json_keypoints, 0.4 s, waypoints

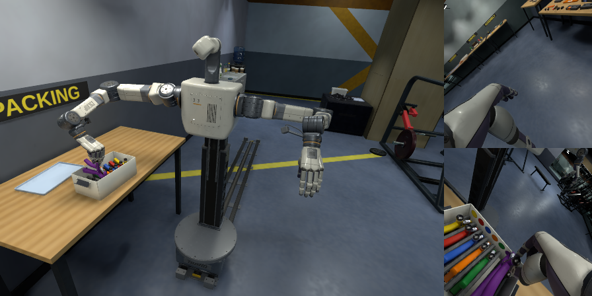R 394 -454 180, 6 -7 -100, -18 98 -8, 4, tips 16 33 124, 16 59 126, 7 45 64, -10 43 57, -22 41 52. L 400 480 303, 0 1 -100, -100 -8 0, 96, tips 15 12 123, 21 -106 124, 4 -106 125, -13 -107 122, -28 -104 102. Base. Camera 1159 358 767, -87 -22 -44, -28 96 7
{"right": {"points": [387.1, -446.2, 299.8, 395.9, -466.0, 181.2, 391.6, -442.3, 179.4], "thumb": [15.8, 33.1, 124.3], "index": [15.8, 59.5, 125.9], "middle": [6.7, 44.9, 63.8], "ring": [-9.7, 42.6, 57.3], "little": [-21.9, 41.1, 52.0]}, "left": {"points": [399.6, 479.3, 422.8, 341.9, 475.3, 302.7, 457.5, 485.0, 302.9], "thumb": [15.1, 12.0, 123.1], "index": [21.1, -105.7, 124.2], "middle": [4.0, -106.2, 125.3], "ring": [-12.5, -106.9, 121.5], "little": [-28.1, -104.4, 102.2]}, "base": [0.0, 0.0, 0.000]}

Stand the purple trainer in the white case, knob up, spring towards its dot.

{"right": {"points": [387.8, -446.1, 253.6, 396.0, -464.5, 134.8, 392.4, -444.6, 133.2], "thumb": [16.0, 42.0, 121.7], "index": [17.1, 51.4, 124.0], "middle": [6.7, 44.9, 63.7], "ring": [-9.8, 42.2, 57.8], "little": [-21.6, 41.1, 52.5]}, "left": {"points": [399.4, 479.6, 422.7, 341.7, 475.5, 302.6, 457.3, 485.3, 302.8]}}
